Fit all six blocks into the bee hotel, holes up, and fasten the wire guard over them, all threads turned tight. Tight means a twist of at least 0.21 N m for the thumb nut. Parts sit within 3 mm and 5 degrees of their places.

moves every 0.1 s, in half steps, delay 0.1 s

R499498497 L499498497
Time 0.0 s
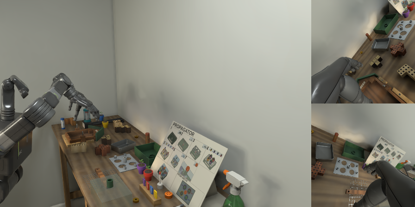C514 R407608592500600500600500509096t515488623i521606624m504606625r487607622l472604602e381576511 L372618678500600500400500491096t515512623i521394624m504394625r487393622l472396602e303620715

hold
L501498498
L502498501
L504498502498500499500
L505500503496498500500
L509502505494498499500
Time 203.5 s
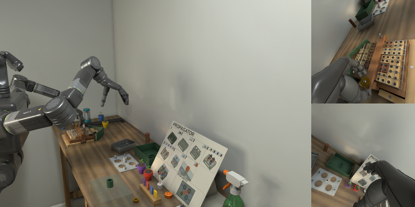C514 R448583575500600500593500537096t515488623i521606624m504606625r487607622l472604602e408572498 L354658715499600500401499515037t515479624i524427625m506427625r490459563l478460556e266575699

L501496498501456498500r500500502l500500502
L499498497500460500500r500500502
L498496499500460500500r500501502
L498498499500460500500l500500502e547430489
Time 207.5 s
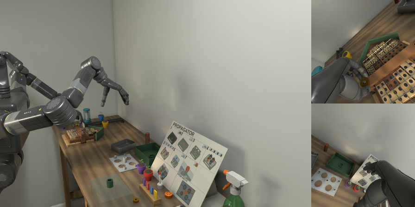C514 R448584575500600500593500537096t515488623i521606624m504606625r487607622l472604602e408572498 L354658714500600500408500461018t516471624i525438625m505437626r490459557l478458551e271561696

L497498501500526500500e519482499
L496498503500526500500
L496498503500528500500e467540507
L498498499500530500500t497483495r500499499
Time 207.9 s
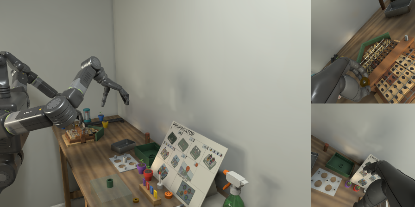C514 R448584575500600500593500537096t515488623i521606624m504606625r487607622l472604602e408572498 L354658715500600500402500480018t516471624i525438625m506437626r490458556l478458551e272560696

L499498497500532500500
L499498497500532500500
L499498497499532502500
L499498497499532502500
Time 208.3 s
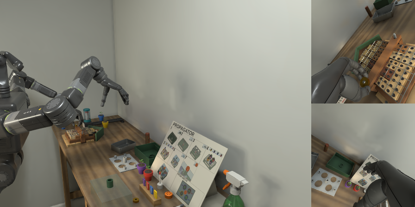C514 R448584575500600500593500537096t515488623i521606624m504606625r487607622l472604602e408572498 L354658714500600500400500501018t515471624i524438625m506437626r490457556l478458551e266571697

L499498497499538502500
L499498497500564500500t498485496i498508498m501509497
L501498498498592499500t498486496i498507498
L501496498498612499500t499487496
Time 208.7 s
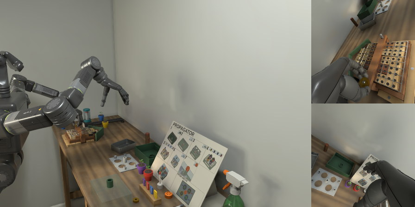C514 R448584575500600500593500537096t515488623i521606624m504606625r487607622l472604602e408572498 L354658714500600500405499531019t514472624i524438625m506437626r490457556l478458551e266577699

L501496498500620500500m500509497
L501496498500622500500t500484495
L501496498500618500500t501482495i498508497m499510496
L503496499500582500500t501481494i498509497m499511496
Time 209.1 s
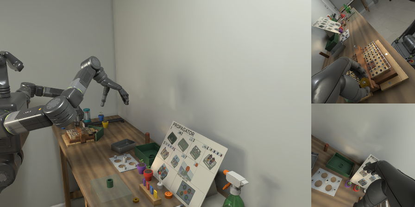C514 R448583575500600500593500537096t515488623i521606624m504606625r487607622l472604602e408572498 L354658714500600500455500589019t514472624i524438625m507437626r490457556l478458551e277591705

L504496497502540501500
Lm500510496
L500496496502502501500t500488497i499505498m500506498
L499496497500504500500t500498500i500501500m500501500
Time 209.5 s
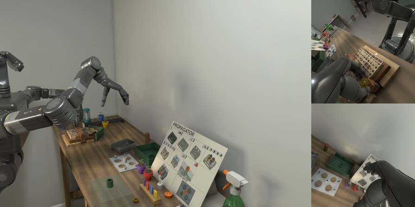C514 R448584575500600500593500538096t515488623i521606624m504606625r487607622l472604602e408572498 L354658714500600500480500598019t515472624i524439625m506438626r490457556l478458551e286597707

L499496497500490500500t500501500i500499500m500499500
L501498498500446500500t500501500i500498500m500498500
L499498497502414501500t499501500i500498500m500498500
L496496498500418500500t500501500i500497500m500497500e436456484
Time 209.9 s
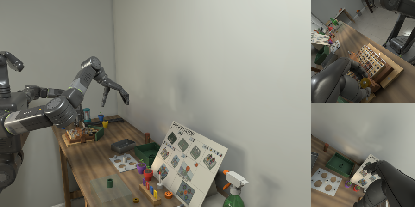C514 R448584575500600500593500537096t515488623i521606624m504606625r487607622l472604602e408572497 L354658714499600500454500589024t514475625i524436625m506436626r490457556l478458551e280593706

L497496496501440498500t500506499i500492500m500492499r500501502l500501502
L499496497501454498500i500492500m500492499r500501503l500501503
L501498498500458500500t500502500r500502507l501503504
L501498498500458500500m500498500r500500505l501501505
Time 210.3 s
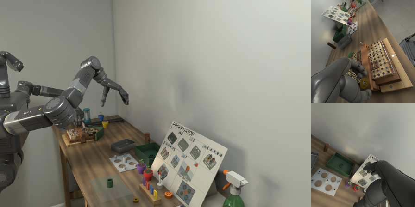C514 R448583575500600500593500537096t515488623i521606624m504606625r487607622l472604602e408572498 L354658714500600500426500567037t514480624i524428625m506428625r490459559l478460554e272587703

L499500497500450500500r500500503
L498498499502430501500r500500502l500500503
L498498499502412501500r500500502
L499496497501420498500r500500502l500500502
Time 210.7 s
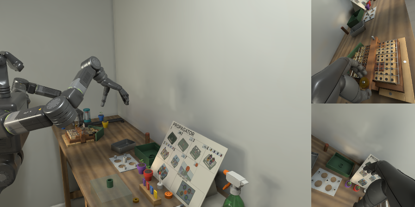C514 R448584575500600500593500537096t515488623i521606624m504606625r487607622l472604602e408572498 L354658714499600500407499537036t515479625i524428625m506427625r490459563l479461558e267583701

L499496497501438498500r500500502
L501498498500454500500
L502498501500460500500r500501501
L500498500500460500500
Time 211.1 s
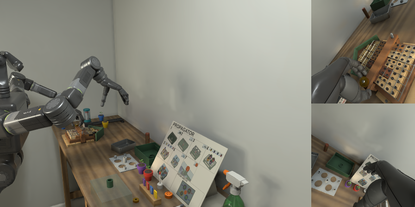C514 R448583575500600500593500537096t515488623i521606624m504606625r487607622l472604602e408572498 L354658714499600500400499494036t515479625i524428625m506427625r490459566l478461559e265571697

L501496498500458500500
L500498496500458500500e523458494
L501498494498460499500
L502498496500460500500
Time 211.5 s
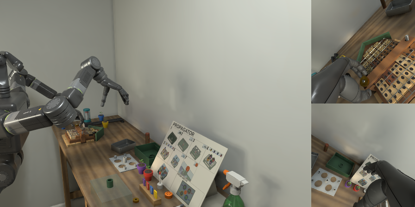C514 R448584575500600500593500537096t515488623i521606624m504606625r487607622l472604602e408572498 L354658714499600500405499468036t515479625i524428625m506427625r490460566l478461559e269564696

L500496500500460500500
L502498501501458498500
L500498500501458498500
L502498496502440501500
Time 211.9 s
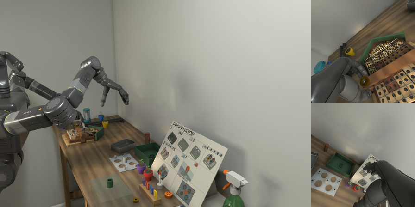C514 R448583575500600500593500537096t515488623i521606624m504606625r487607622l472604602e408572498 L354658714500600500417500444036t515479625i524428625m506427625r490460566l478461559e266570697

L501496498501410503500
L504498497500386500500
L503498499500376500500t500498500i500501500
L501498498502374501500t500494500i500505500m500505500
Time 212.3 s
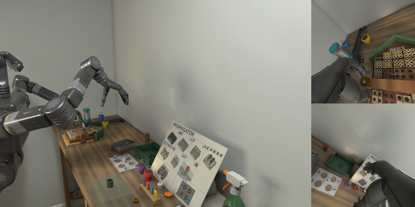C514 R448583575500600500593500537096t515488623i521606624m504606625r487607622l472604602e408572498 L354658714501600499471500404036t515478625i524428625m506427625r490460566l478461559e273583703

L499498497501374503500
L500498496501406503500t500494500i500505500m500505500
Lt500495500i500505500m500505500
L497498496499520502500t500495500i500505500m500505500
